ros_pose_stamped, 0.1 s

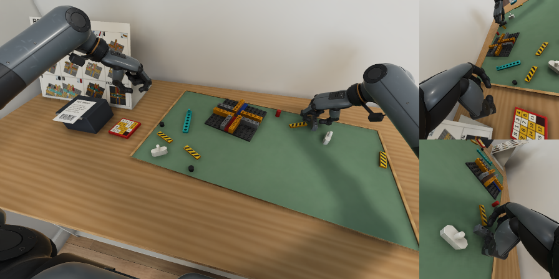R 693 -223 25, 19 -1 -98, 23 97 4, 11, tips 17 27 107, 26 66 110, 6 44 75, -13 40 66. L 577 378 124, 1 0 -100, -62 79 0, 7, tips 17 -30 107, 25 -63 109, 6 -44 75, -13 -40 67. Base. Camera 127 19 457, 66 16 -73, 24 -97 0
right_pose: {position: {x: 0.6932, y: -0.2226, z: 0.0252}, orientation: {x: 0.118, y: 0.988, z: 0.006, w: 0.097}}
right_gripper: {position: 0.0115}
right_thumb: {thumb_x: 0.0172, thumb_y: 0.0266, thumb_z: 0.1075}
right_index: {index_x: 0.0256, index_y: 0.0656, index_z: 0.1095}
right_middle: {middle_x: 0.0056, middle_y: 0.0436, middle_z: 0.0748}
right_ring: {ring_x: -0.0131, ring_y: 0.0404, ring_z: 0.0665}
left_pose: {position: {x: 0.5770, y: 0.3783, z: 0.1243}, orientation: {x: -0.326, y: 0.945, z: 0.000, w: 0.003}}
left_gripper: {position: 0.0072}
left_thumb: {thumb_x: 0.0174, thumb_y: -0.0296, thumb_z: 0.1073}
left_index: {index_x: 0.0254, index_y: -0.0626, index_z: 0.1086}
left_middle: {middle_x: 0.0056, middle_y: -0.0440, middle_z: 0.0746}
left_ring: {ring_x: -0.0131, ring_y: -0.0399, ring_z: 0.0666}
base: {forward: 0.0000, left: 0.0000, turn_left: 0.000}

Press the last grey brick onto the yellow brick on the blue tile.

right_pose: {position: {x: 0.6939, y: -0.2233, z: 0.0249}, orientation: {x: 0.118, y: 0.988, z: 0.006, w: 0.097}}
right_gripper: {position: 0.0117}
right_thumb: {thumb_x: 0.0172, thumb_y: 0.0264, thumb_z: 0.1075}
right_index: {index_x: 0.0257, index_y: 0.0654, index_z: 0.1086}
right_middle: {middle_x: 0.0056, middle_y: 0.0436, middle_z: 0.0747}
right_ring: {ring_x: -0.0133, ring_y: 0.0404, ring_z: 0.0666}
left_pose: {position: {x: 0.5770, y: 0.3782, z: 0.1243}, orientation: {x: -0.326, y: 0.945, z: 0.000, w: 0.003}}
left_thumb: {thumb_x: 0.0175, thumb_y: -0.0298, thumb_z: 0.1073}
left_index: {index_x: 0.0251, index_y: -0.0626, index_z: 0.1085}
left_middle: {middle_x: 0.0056, middle_y: -0.0434, middle_z: 0.0743}
left_ring: {ring_x: -0.0132, ring_y: -0.0399, ring_z: 0.0667}
